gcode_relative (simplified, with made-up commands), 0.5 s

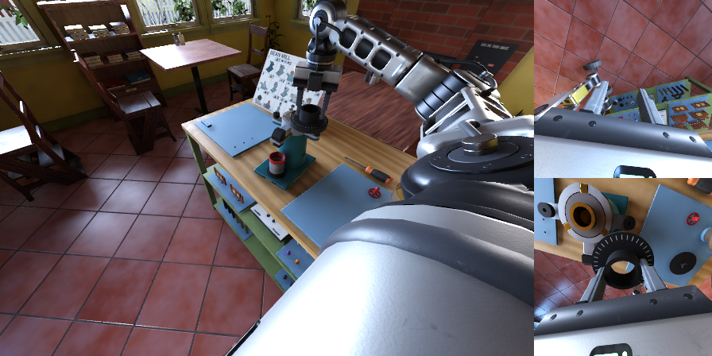R 401 -492 1065, 1 1 -100, -87 -50 -1, 57. L 359 240 1003, 0 0 -100, 87 -50 0, 52. Base. Head -42 47. Camera 99 -53 1343, 51 -46 -73, -67 -74 0

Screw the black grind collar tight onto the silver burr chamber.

T1 G91 G1 X81.3 Y-47.5 Z-8.8 A0.0 B0.3 C29.1 S46.6
